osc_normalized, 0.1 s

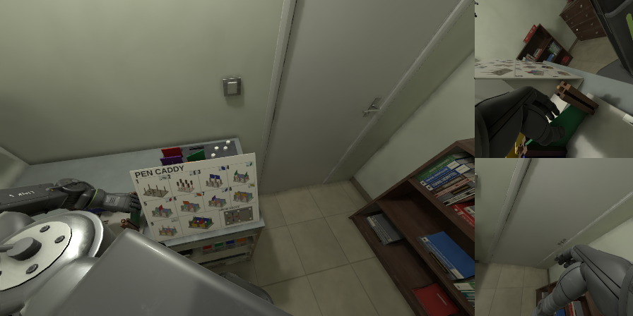R 525 -264 563, 0 0 -100, 100 0 0, 81, tips 13 -10 103, 18 89 104, 3 90 105, -11 90 102, -24 88 86. L 194 504 79, 15 3 -99, -39 92 -3, 20, tips 12 -23 104, 18 -56 105, 3 -55 105, -10 -56 102, -23 -58 92. Base. Head 23 49. Camera 124 32 678, 61 26 -75, 39 -92 0

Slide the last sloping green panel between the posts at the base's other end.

[0.000, 0.000, 0.000, 0.000, 0.000, 0.000, -1.00, 0.000, 0.000, 0.000, 0.000, 0.000, 0.000, 0.000, 0.000, 0.000, 0.000, 0.000, 0.000, 0.000, 0.000, 0.000, 0.000, 0.000, 0.000, 0.000, 0.000, 0.000, 0.50, 0.000, 0.000, 0.000, 0.000, 0.000, 0.000, 0.000, 0.000, 0.000, 0.000, 0.000, 0.000, 0.000, 0.000, 0.000, 0.000, 0.000, 0.000, 0.000, 0.000]
